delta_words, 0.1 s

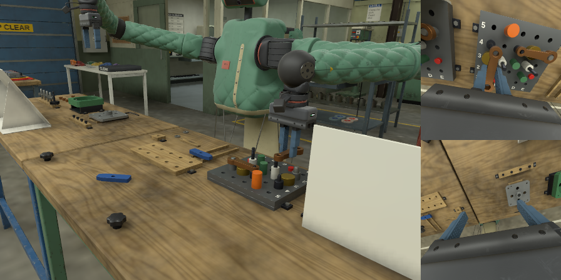R -487 20 1319, 0 100 0, -64 0 77, 110. L 205 268 743, -1 100 0, -65 -1 76, 19. Base. Camera 382, 0 31 95, 100 -1 0

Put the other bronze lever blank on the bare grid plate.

R right 0 tipaway 0 L right 3 down 25 near 8 ccw 2 close 19 B500500500
